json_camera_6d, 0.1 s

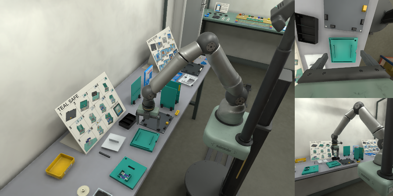R 2 149 1250, -3 79 61, 96 18 -20, 106. Camera 989, 3 -79 -61
{"arm": {"position": [0.002, 0.149, 1.250], "rotation": [0.267, -0.581, 0.769, 0.963, 0.183, -0.196], "gripper": 0.106}}

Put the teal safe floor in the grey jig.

{"arm": {"position": [-0.012, 0.185, 1.249], "rotation": [0.334, -0.566, 0.753, 0.942, 0.223, -0.249], "gripper": 0.106}}
